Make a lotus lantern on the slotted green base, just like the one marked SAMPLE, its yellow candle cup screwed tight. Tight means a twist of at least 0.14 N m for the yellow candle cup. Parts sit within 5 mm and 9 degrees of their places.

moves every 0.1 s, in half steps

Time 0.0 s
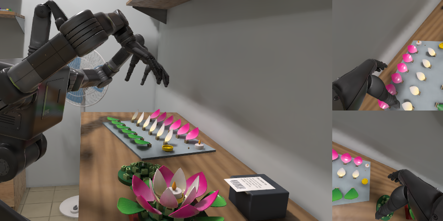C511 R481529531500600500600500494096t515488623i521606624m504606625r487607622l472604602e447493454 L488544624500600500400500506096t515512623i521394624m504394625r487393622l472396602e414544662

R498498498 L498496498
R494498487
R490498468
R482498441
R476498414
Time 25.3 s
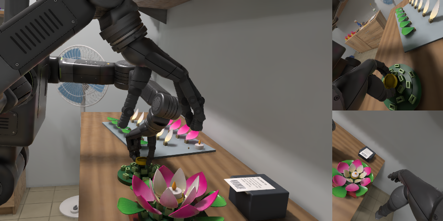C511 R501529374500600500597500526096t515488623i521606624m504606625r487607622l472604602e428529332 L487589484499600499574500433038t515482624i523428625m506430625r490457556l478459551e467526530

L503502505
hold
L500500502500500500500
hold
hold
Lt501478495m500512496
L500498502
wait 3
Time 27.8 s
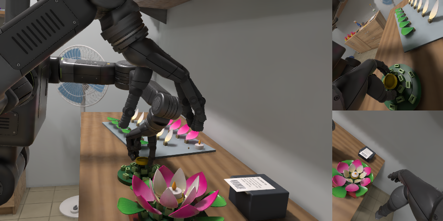C511 R501529374500600500597500526096t515488623i521606624m504606625r487607622l472604602e428529332 L487589484499600499574500433055t515489624i524419625m507418626r490459560l478460554e467526530

L498498502500492498500r500501505l500501504
L500498502502472498500
L501498504502444498500t500499500l500499503
L502498502500414500500r500500502l501500502e493514531
L500496502498392500500r500500501
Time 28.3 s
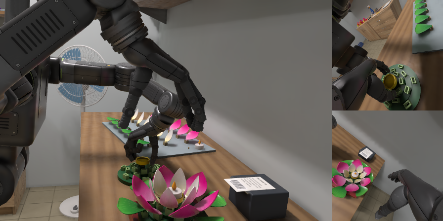C511 R501529374500600500597500526096t515488623i521606624m504606625r487607622l472604602e428529332 L487589484500600501593500464055t515488624i524419625m507418626r490460565l478461559e467528533

L500496502498382500500e484514570
L499498504498380500500
L500498502500380500500e466508594
L498496502500382500500
L498496502498380500500e449494602
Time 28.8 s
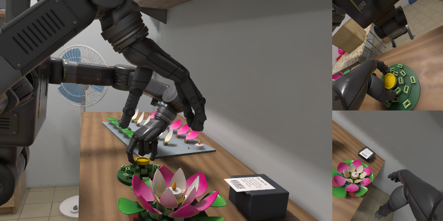C511 R501529374500600500597500526096t515488623i521606624m504606625r487607622l472604602e428529332 L488589485500600502577499564055t515488624i524419625m507418626r490460566l479461560e460531555

L498498502498382498500
L498498502498384498500e448472581
L498496500496394497500e457450560
L498496500496410497500
L498496500498428498500e481438517
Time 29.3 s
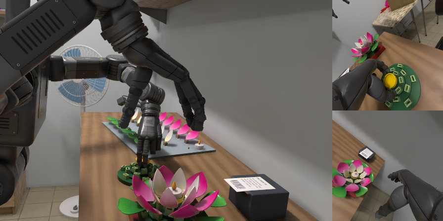C511 R501529374500600500597500526096t515488623i521606624m504606625r487607622l472604602e428529332 L488589485500600501491499600055t515488624i524419625m507418626r490460566l479461560e449522573

L496498499498438500500
L496498501498440500500e491476507
L496500501500438500500e492520513
L498500502500434500500
L502498502500432500500
